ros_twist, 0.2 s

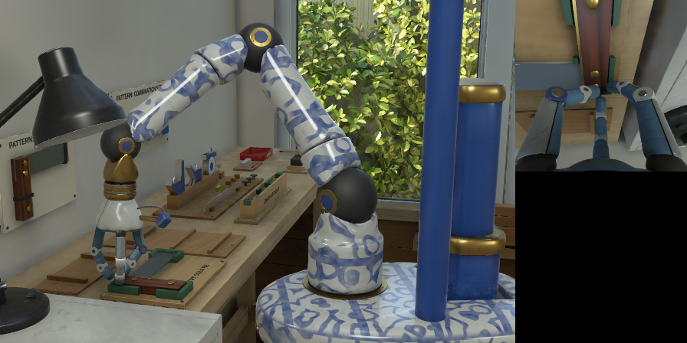R 485 -32 41, 6 5 -100, 75 65 8, 15, tips 0 -10 140, 16 9 147, -16 9 146. Camera 287 1261 533, -5 -97 -22, -100 5 -1

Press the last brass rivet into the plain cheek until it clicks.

twist: {linear: {x: 0.001, y: 0.002, z: 0.000}, angular: {x: 0.00, y: 0.00, z: 0.00}}
gripper: {position: 0.024}
thumb: {thumb_x: 0.000, thumb_y: -0.017, thumb_z: 0.011}
index: {index_x: 0.000, index_y: 0.000, index_z: 0.000}
middle: {middle_x: 0.000, middle_y: 0.000, middle_z: 0.000}
